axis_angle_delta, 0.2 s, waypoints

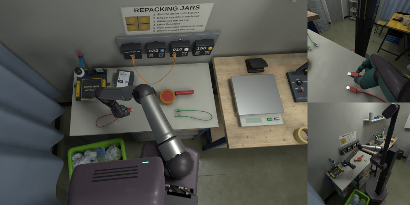R 355 334 72, 29 -41 -86, -90 -43 -10, 0, tips 15 36 124, 16 57 125, 6 45 63, -10 43 56, -22 42 51. Base. Camera 19 106 1353, 31 5 -95, 15 -99 0

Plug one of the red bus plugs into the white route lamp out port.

position: 2.4 -2.7 6.0; rotation: 0.87 -0.21 0.45 16.1; gripper: 0.0; thumb: 0.3 2.8 -1.3; index: 0.6 -2.8 -1.5; middle: 0.0 0.0 0.0; ring: 0.0 0.0 0.0; little: 0.1 -0.1 0.0
base: 0.0 0.0 0.0
